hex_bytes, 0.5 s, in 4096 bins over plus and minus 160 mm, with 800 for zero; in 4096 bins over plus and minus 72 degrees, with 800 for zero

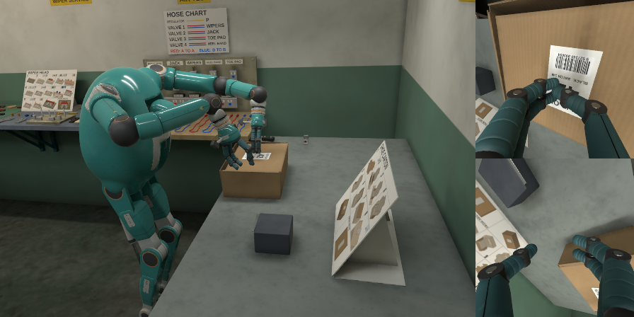R -9 531 1287, 42 91 -7, -67 36 64, 52, tips 0 -35 145, 12 34 147, -12 34 146. L 46 591 1568, -9 91 -41, 17 42 89, 0, tips 0 4 144, 12 -2 146, -12 -2 146. Base. Camera 735, -2 37 93, 100 6 0

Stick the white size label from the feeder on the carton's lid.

80080080080080080094D8008008008008008008008008009458628CC800800800FFF800800800800800800800800800800800800
